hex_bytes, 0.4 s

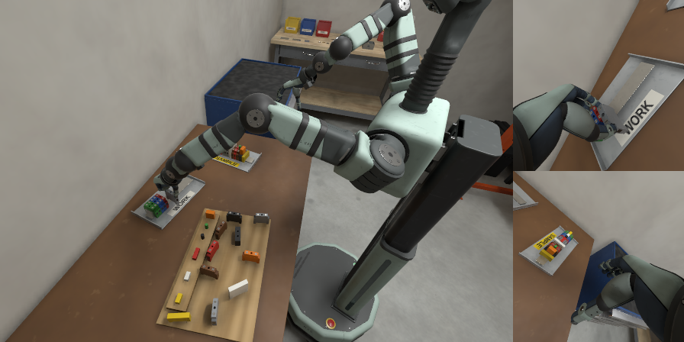R 151 440 888, 0 100 0, -82 0 58, 81, tips 13 -10 103, 18 89 104, 3 89 105, -11 90 102. L -272 639 570, 1 100 -1, 83 -1 -56, 24, tips 13 -14 104, 12 -63 105, 5 -38 52, -9 -36 47. Base. Camera 718, 3 68 74, 100 -5 0

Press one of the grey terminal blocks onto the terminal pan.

8008008008008008000008008008008008008008008008008008008007E16608728087F76C8E3D800800800800800800800800800800800800800800800
